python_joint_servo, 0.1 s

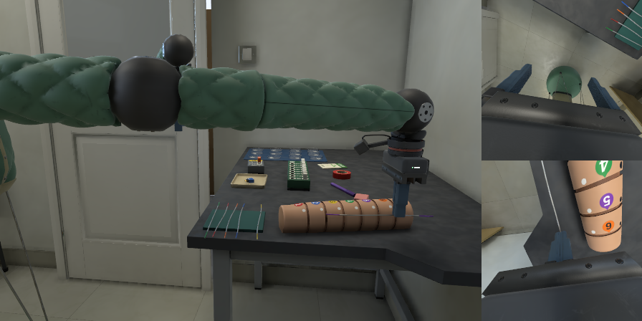R joints 88 11 -95 30 -87 86 -156, 1103 -188 847, 0 0 -100, 9 100 0, 0. L joints 92 52 -81 125 96 -98 74, 616 179 990, 0 0 -100, 0 -100 0, 110. Torso joints 567. Camera 729 -882 1112, 6 98 -21, 100 -6 0
right.servo_j([1.543, 0.198, -1.651, 0.524, -1.516, 1.494, -2.721])
right.gripper.move(0.000)
left.servo_j([1.604, 0.900, -1.418, 2.189, 1.682, -1.704, 1.298])
left.gripper.move(0.110)
torso.move(0.567)

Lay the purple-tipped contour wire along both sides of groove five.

right.servo_j([1.557, 0.195, -1.648, 0.517, -1.513, 1.512, -2.725])
left.servo_j([1.603, 0.900, -1.418, 2.188, 1.682, -1.703, 1.297])
